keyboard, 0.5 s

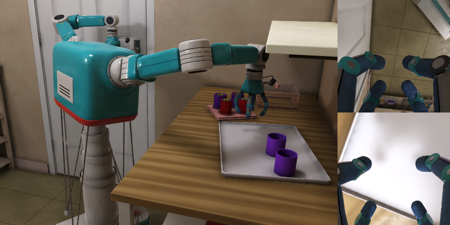R 308 384 1114, -1 100 0, -39 0 -92, 69, tips 0 -41 123, 41 0 123, 0 41 123, -41 0 123. L -318 312 1834, -1 100 0, 59 0 -81, 31, tips 0 23 123, 22 0 123, 0 -22 123, -22 0 123. Base. Camera 474, 0 33 94, 100 -1 0

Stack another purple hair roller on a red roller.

R> d29 f5 s114
